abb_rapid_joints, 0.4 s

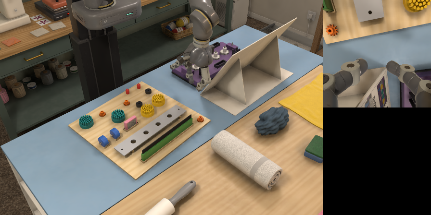R joints -50 68 -66 86 -96 -85 2, 657 100 973, -6 -6 -100, -100 4 6, 31, tips 0 -28 176, 30 123 159, 0 26 178, -30 123 159. Torso joints 849. Base. Camera 1562 -632 1808, -65 41 -64, 56 83 -4
MoveAbsJ [-49.6,67.7,-66.3,85.6,-96.2,-85.1,2.1], vmax, fine, tool0;
g_MoveTo 30.6;
Set_thumb [0.0,-28.0,176.0];
Set_index [30.3,122.9,158.7];
Set_middle [0.0,26.0,178.2];
Set_ring [-30.3,122.5,159.0];
Set_torso [848.8];
Set_base [0.0,0.0,0.0];

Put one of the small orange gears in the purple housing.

MoveAbsJ [-33.5,71.8,-61.0,65.9,-94.3,-91.2,16.6], vmax, fine, tool0;
g_MoveTo 30.8;
Set_thumb [0.0,-28.1,176.4];
Set_index [30.3,125.3,156.3];
Set_middle [0.0,26.3,178.2];
Set_ring [-30.3,125.2,156.4];
Set_base [0.1,0.0,0.0];
